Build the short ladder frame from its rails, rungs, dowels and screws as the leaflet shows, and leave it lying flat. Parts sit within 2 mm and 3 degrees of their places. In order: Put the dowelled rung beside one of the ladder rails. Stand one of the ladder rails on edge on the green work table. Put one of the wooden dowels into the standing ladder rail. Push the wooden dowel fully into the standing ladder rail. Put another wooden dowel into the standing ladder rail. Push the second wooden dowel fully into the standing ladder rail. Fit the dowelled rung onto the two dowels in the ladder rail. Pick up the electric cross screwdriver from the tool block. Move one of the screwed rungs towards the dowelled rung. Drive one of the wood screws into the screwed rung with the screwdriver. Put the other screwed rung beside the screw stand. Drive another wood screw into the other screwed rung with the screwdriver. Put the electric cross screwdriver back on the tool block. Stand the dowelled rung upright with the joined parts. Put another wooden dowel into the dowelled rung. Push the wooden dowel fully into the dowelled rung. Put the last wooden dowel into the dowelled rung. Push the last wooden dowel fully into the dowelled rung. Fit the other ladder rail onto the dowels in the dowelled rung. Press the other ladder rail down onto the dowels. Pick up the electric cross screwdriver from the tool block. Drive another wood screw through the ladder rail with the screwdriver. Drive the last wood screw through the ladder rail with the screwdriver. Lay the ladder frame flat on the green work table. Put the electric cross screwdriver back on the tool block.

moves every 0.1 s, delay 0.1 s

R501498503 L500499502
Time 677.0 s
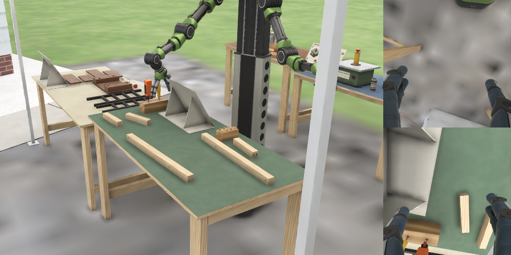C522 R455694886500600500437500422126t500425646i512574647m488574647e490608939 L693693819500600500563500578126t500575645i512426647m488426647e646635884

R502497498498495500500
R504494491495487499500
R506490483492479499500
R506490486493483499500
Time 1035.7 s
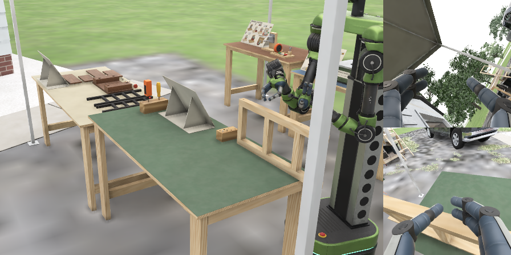C522 R601664771448550430420500560013t500485646i512514647m488514647e664701852 L637646734484442420454576454066t500542645i512459647m488459646e725707764

L485499469526506539500
L485500469526506539500
L484501469525506539500
L484501469525506540500
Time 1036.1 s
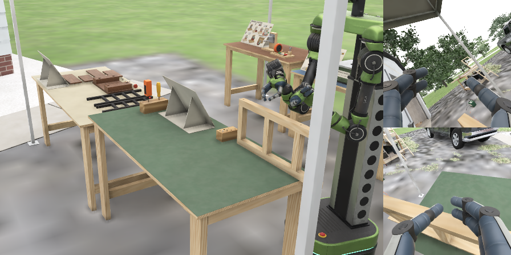C522 R601664771448550430420500560013t500485646i512514647m488514647e664701852 L632647723500466406419555480066t500542645i512459647m488459646e714706766

L483501469525506540500
R501498502 L483501469526506540500
R497489507499501501500 L482501470526506540500
R492480515498502502500 L482500471525505540500
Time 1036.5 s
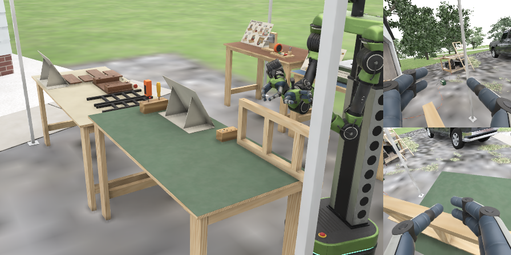C522 R601664772448550430420500560013t500485646i512514647m488514647e663701852 L626648711503496400401514496066t500542645i512459647m488459646e705705765

R483472526497504503500 L481498472525505540500
R477470535496507504500 L481497474524506539500
R475476537496508505500 L483496478521506534500
R479486534497508506500 L487496483516505527500
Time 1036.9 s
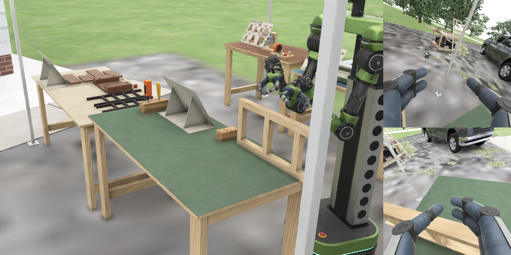C522 R594655780443545432423500564013t500485646i512514647m488514647e658699854 L619649701492524403406466499066t500542645i512459647m488459646e699703762

R487494522498506505500 L493497490510503517500
L497498495
hold
R501499501
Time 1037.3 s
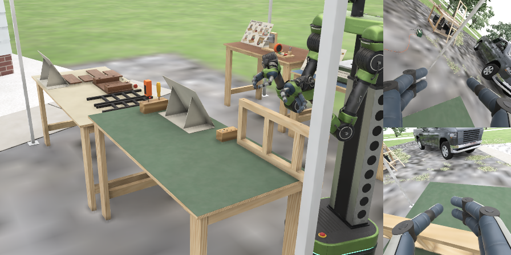C522 R590653787436540434428498569013t500485646i512514647m488514647e658700856 L616648698483533407414448497066t500542645i512459647m488459646e697703760

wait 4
R501499501
hold
hold
B500499500
B501495500
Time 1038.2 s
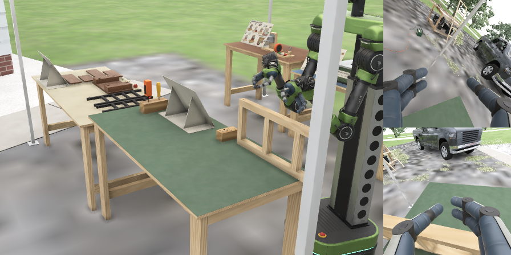C522 R589653788436540435428498569013t500485646i512514647m488514647e658700856 L616648698483533407414449498066t500542645i512459647m488459646e697703760

B503489501
B505483502
B506477503
B507471503
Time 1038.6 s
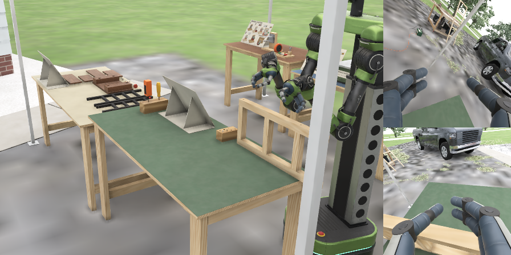C522 R587652791436540434428497569013t500485646i512514647m488514647e654700861 L614648701483533407414448497066t500542645i512459647m488459646e694703766

B508466503
B510461504
B511456504
B512452505
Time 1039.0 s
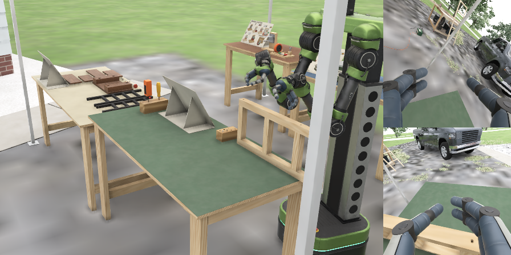C522 R579652803437540434427497568013t500485646i512514647m488514647e645700875 L607648713484533407414448496066t500542645i512459647m488459646e686703779

B513447505
B515443506
B516439506
B516436506
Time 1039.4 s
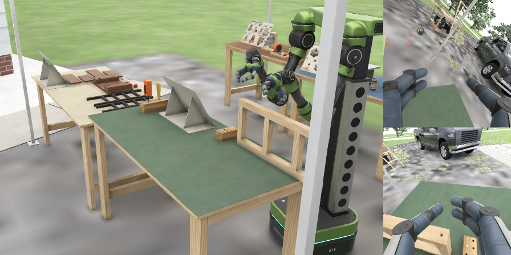C522 R567652820438540433426497567013t500485646i512514647m488514647e632700894 L597648731486533407414448495066t500542645i512459647m488459646e674703799

B517433506
B518431507
B519429507
B518427507
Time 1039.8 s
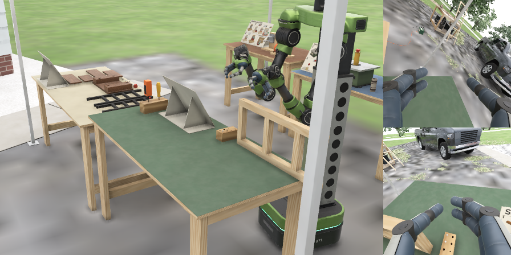C522 R552652842439540432424498566013t500485646i512514647m488514647e615700917 L583648753488533406415448493066t500542645i512459647m488459646e659703823

B519425508
B519425508
B519425507
B519425507
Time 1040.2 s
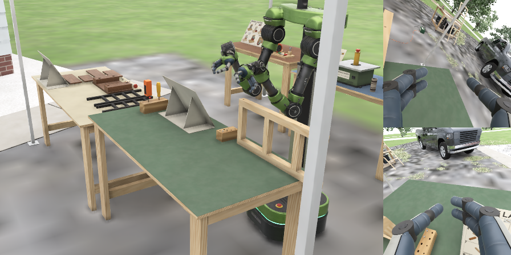C522 R535653866441540430423498564013t500485646i512514647m488514647e596700942 L567648778490533406415449492066t500542645i512459647m488459646e642703849

B519426508
B519428508
B518429507
B518431506
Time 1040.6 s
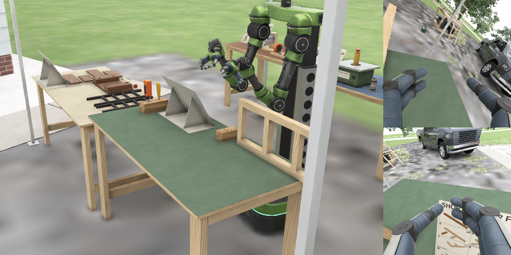C522 R517653888442540429422498562013t500485646i512514647m488514647e577700966 L551648801492533406415449490066t500542645i512459647m488459646e625703874

B517434506
B516437506
B515440506
B514444506
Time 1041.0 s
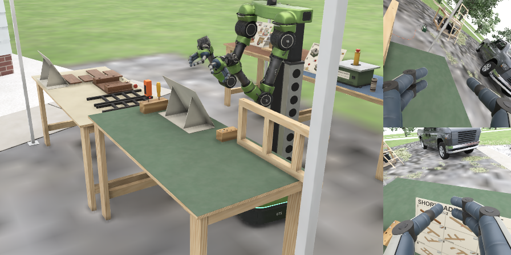C522 R500653909444540428421498561013t500485646i512514647m488514647e559700986 L537648822493533406415449488066t500542645i512459647m488459646e609703895

B513448505
B512453505
B511458504
B509463504
